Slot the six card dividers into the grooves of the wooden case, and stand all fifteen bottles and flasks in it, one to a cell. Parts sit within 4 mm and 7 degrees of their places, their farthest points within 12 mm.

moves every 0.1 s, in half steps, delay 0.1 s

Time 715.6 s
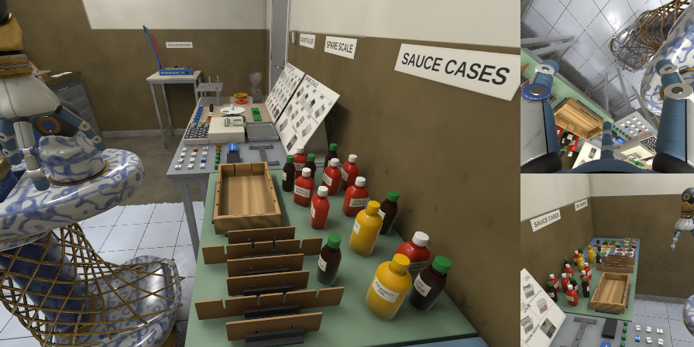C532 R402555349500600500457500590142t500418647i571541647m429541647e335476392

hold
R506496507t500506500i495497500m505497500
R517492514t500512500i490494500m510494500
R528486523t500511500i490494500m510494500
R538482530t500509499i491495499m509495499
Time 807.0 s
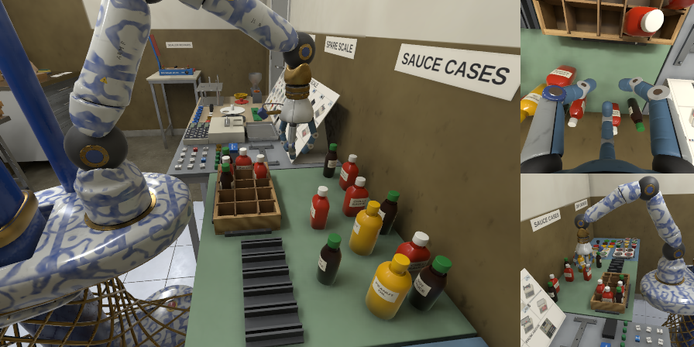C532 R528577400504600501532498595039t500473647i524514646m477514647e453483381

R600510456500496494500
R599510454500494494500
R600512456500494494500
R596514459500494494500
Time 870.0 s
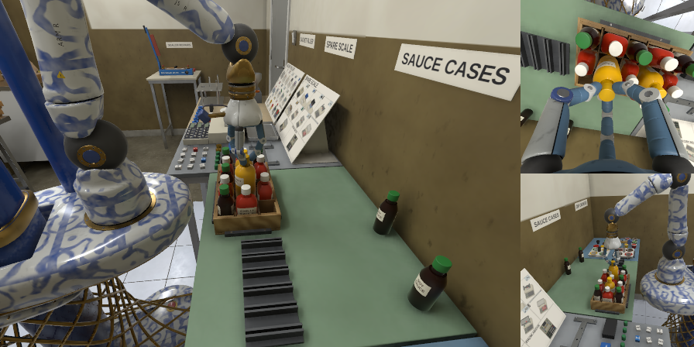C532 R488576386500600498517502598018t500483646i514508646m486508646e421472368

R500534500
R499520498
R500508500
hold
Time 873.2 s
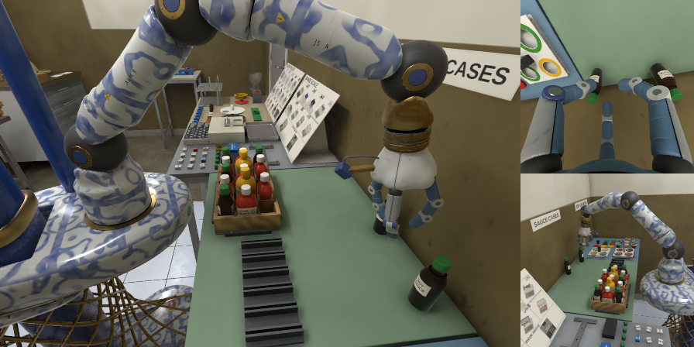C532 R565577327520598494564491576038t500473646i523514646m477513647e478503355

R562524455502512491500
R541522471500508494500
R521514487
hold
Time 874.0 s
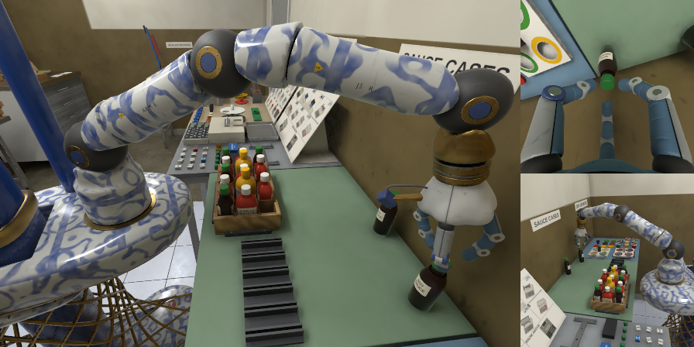C532 R576582318525597493569488571038t500473646i523514646m477513647e485514350

R502526499t500504500i496498500m504498500
R502528499t500504500m504498500
R501520502t500504500i496498500m504497500
R501512502t500504500i496498500m504497500
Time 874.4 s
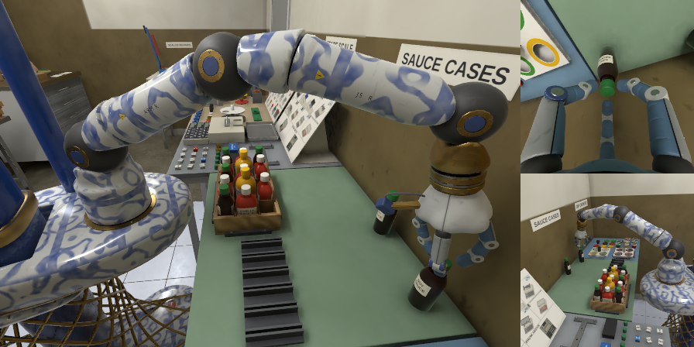C532 R577587318525597493569488571030t500477646i520512646m480512647e485516350

R500506500t500504500i496498500m504497500
Rt500504500i496497500m505498500
Rt500504500i496497500m505498500
R500500500t500501500i500499500m501500500
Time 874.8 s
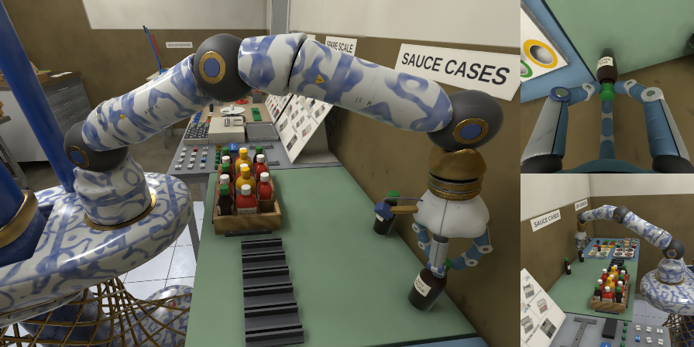C532 R577588318525597493569488571022t500481647i517510647m484509647e485516350

Rt500505498i494496497m507496496
Rt500509495i487493493m513492492
Rt500513493i483491490m517490489
R500498500t500512494m516490491
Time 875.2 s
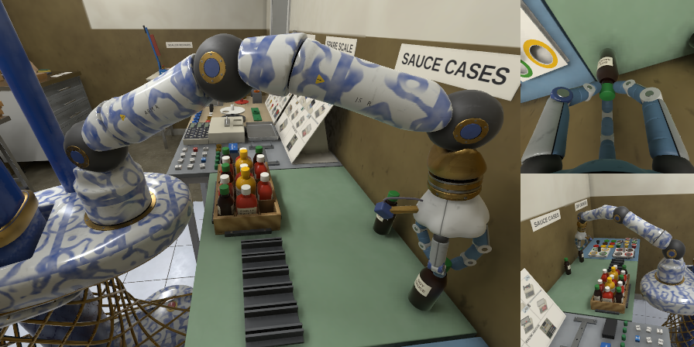C532 R577588318525597493569488571019t500482646i516509646m485508646e485516350

R498492501502498499500
R488480508500496500500m515491492
R472470519500492500500
R451464538499486502500
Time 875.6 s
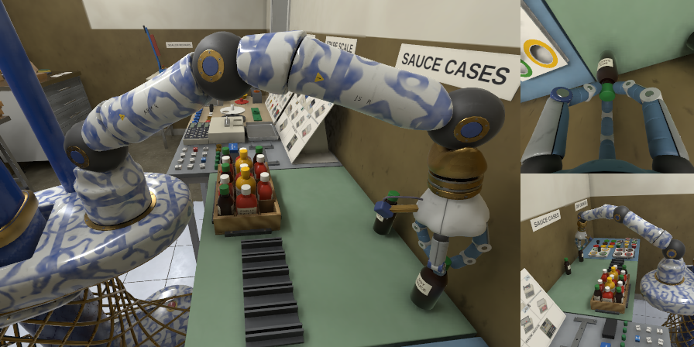C532 R575586319525597493568488572018t500483646i515509646m486508646e483511351

R433464549499480504500
R423466558499476504500
R420468559501476504500
R420470559501476504500
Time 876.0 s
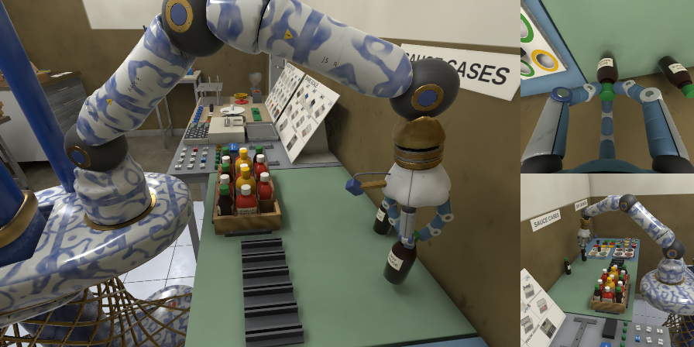C532 R561579330524597496557489582018t500483646i515509646m486508646e469494357

R420472561499474504500
R420472561500474506500
R420472559502476506500
R420474559501476504500
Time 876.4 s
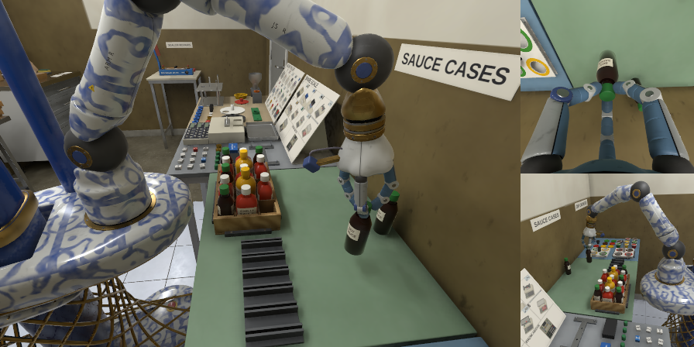C532 R544573343522597500541490591018t500483646i515509646m486508646e454482361

R418476560501474504500
R418476562501474504500
R418474562501474504500
R418474562501474504500
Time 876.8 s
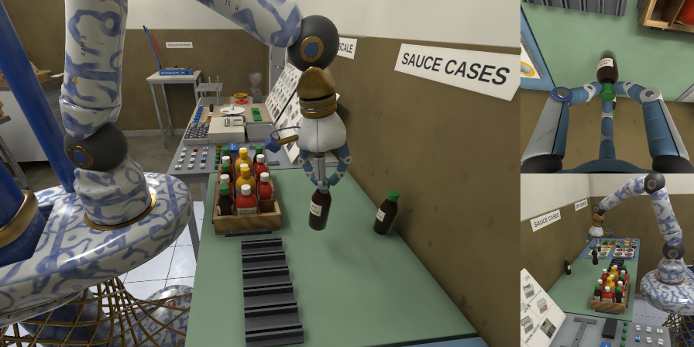C532 R527568355521598505524490597018t500483646i515509646m486508646e437475364

R418476562501476504500
R421480559501476504500
R429484555501476502500
R444490542501482502500
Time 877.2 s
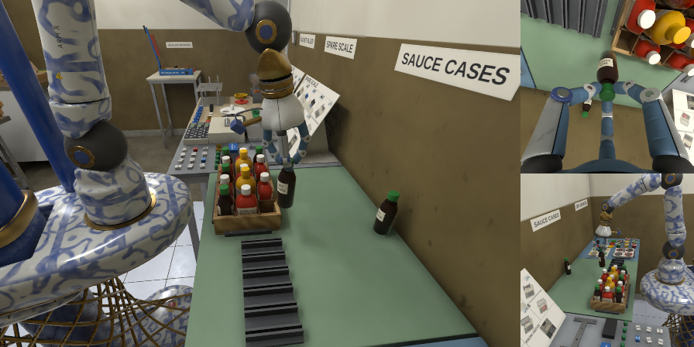C532 R510564368519598508507490599018t500483646i515509646m486508646e421472365

R463496530501488502500
R482500516
hold
hold
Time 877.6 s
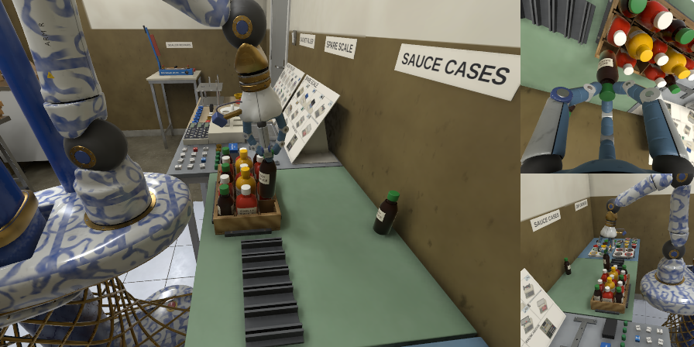C532 R503563373517598509500490600018t500483646i515509646m486508646e416471366

hold
R502514499502500499500
R501528498
R501534498501500498500
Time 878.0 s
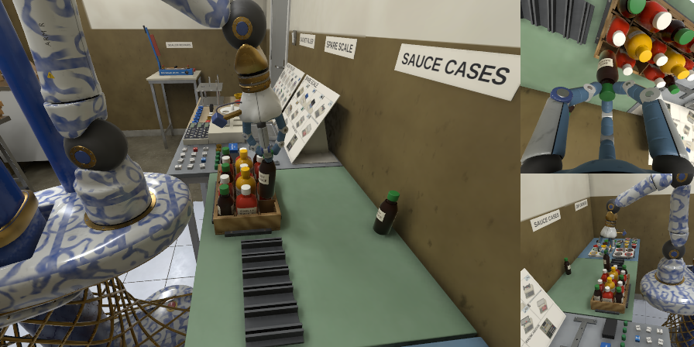C532 R503565373518598510500490599018t500483646i515509646m486508646e418471366

R500536500
R500530500
R500528500i485490492
R500534500
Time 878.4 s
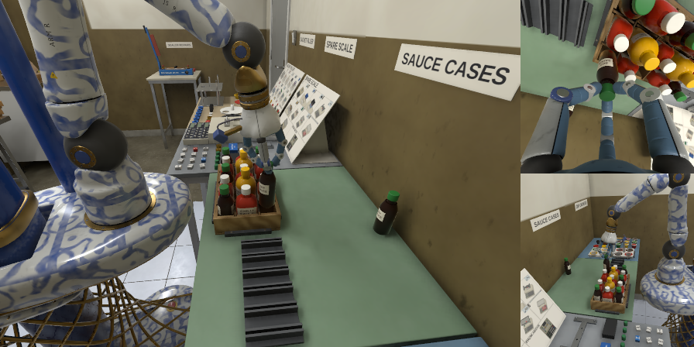C532 R503572373518598511499489599018t500483646i515509646m486508646e421472366

R500544500
R500548500
R498546501
R500534500
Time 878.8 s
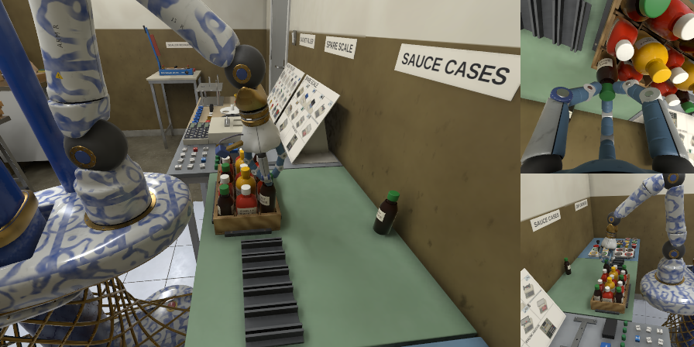C532 R503582373518598511500489599018t500482646i515509646m486508646e427472366

R500522500
R500510500
hold
hold
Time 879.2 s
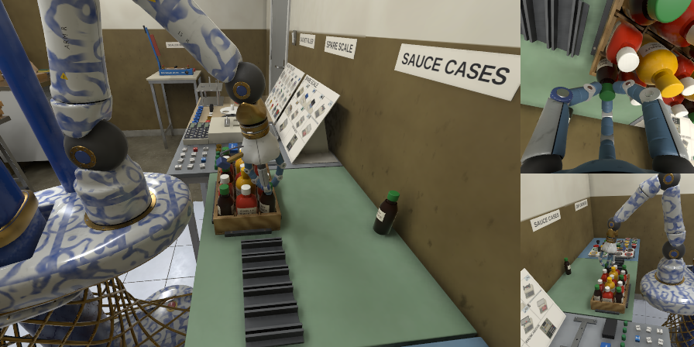C532 R503586373518598511499489599018t500482646i515509646m486508646e429473366

hold
R500500500t500506498i492495496m507496497
Rt500499500i499500500m501500500
R500500500i501500500m499500500
Rt500499500i501501500m499501500
Rt500498499i502501499m498501499
R500496500t500498500i502501500
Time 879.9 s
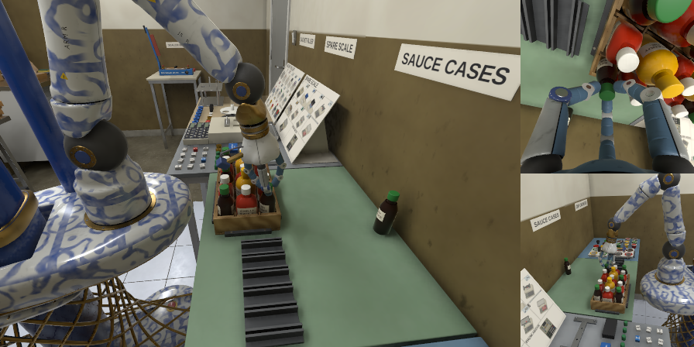C532 R503586373518598511499489599023t500480646i517510647m484509647e429473366

R502478499t500493500i506504500m493504500
R510458499500498500500
R537452497498492499500
R569458494494486500500i502501500
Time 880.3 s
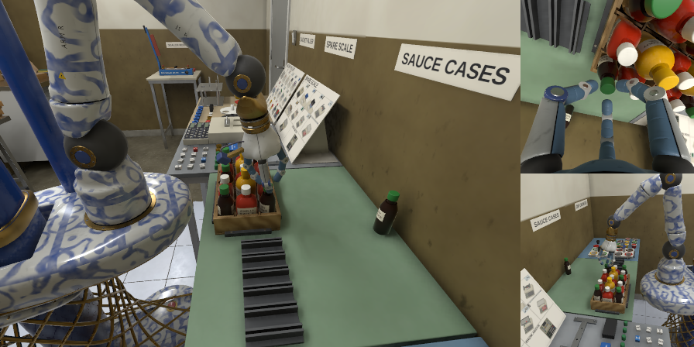C532 R505580373519598511498489599035t500474646i522513647m478512646e427472366

R591476492494482500500m499501500
R598494492493482498500
R600502491493482498500
R600504491491482498500
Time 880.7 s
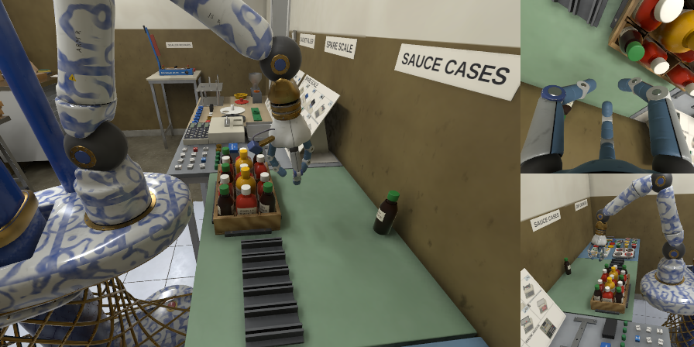C532 R524576371517598508486494599038t500473646i523513647m477513646e443477366

R602506491491480497500
R602506491493480496500
R602506491493480498500
R602508491493482498500
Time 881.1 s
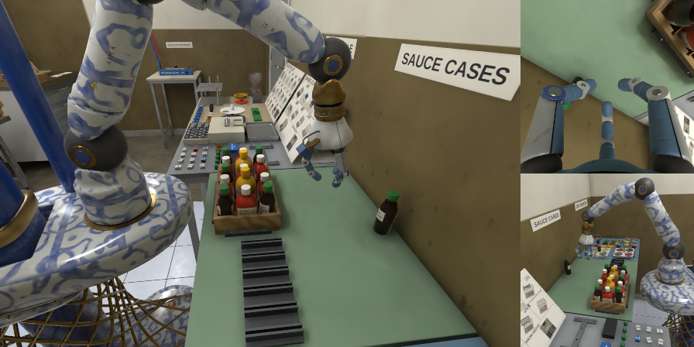C532 R547577369516599505470500595038t500473646i523513647m477513646e461486366

R602510491493482496500
R602510491491480497500
R596510492493482498500
R589512492493484498500
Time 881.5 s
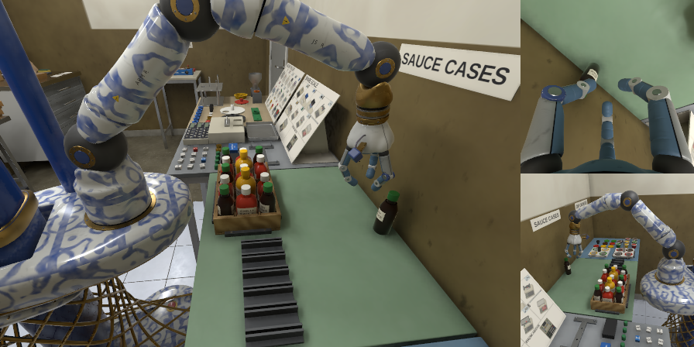C532 R566579368516599502458505591038t500473646i523513647m477513646e478502365

R567514493495488497500
R543514496497492497500
R522508498498496499500
hold
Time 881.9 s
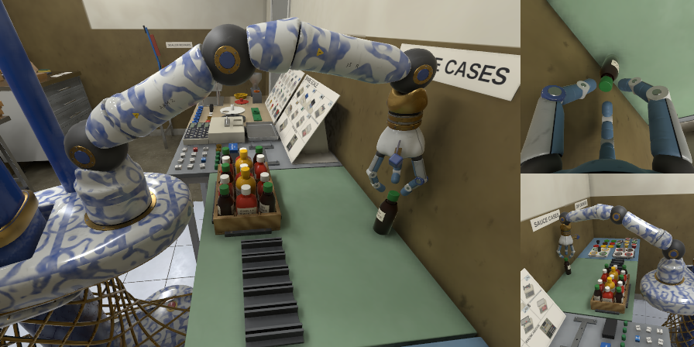C532 R578582366517599500451508587038t500473646i523513647m477513646e487516365

hold
hold
hold
hold
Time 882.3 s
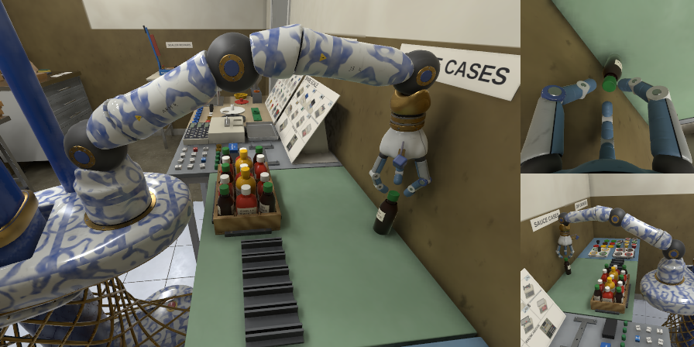C532 R579582366517599500451509587038t500473646i523513647m477513646e487516365

R501514502501498498500t500504500i496498500m504498500
R501526502
R498526501t500504500i496498500m504498500
R498520501t500504500i496497500m504498500
